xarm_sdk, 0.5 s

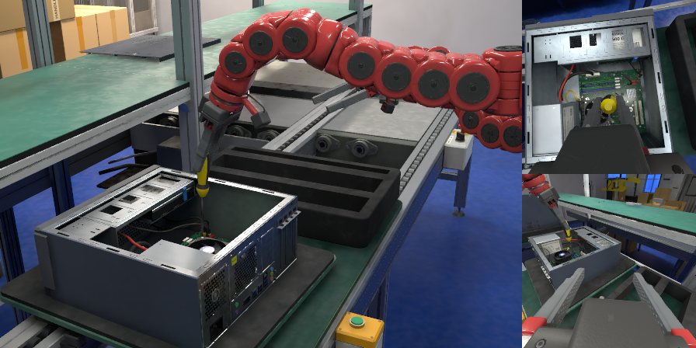R 703 -182 1127, 70 64 -32, 67 -74 -4, 80. L 814 187 1094, 40 -2 -92, -7 -100 -1, 23. Camera 238 1121 1518, 40 -83 -38, -90 -43 -1
right.set_servo_cartesian([702.6, -182.1, 1126.7, -173.0, -71.3, 35.3])
right.set_gripper_position(850)
left.set_servo_cartesian([814.3, 187.5, 1094.3, -179.4, -23.8, -4.5])
left.set_gripper_position(244)

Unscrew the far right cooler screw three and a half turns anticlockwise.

right.set_servo_cartesian([702.4, -182.1, 1126.7, -173.2, -71.3, 35.5])
left.set_servo_cartesian([813.9, 190.9, 1090.0, -177.8, -22.5, -29.0])
left.set_gripper_position(0)
